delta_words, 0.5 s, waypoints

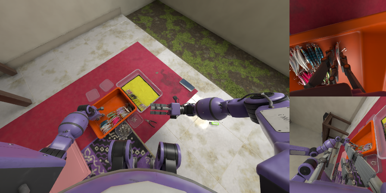R 59 634 163, -100 0 5, 1 98 17, 36. L -411 895 157, 0 100 0, -65 0 76, 12. Head 3 69. Camera 929, 0 93 37, 100 0 0

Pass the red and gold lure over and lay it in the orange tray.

R right 0 L down 7 tipaway 0 close 4
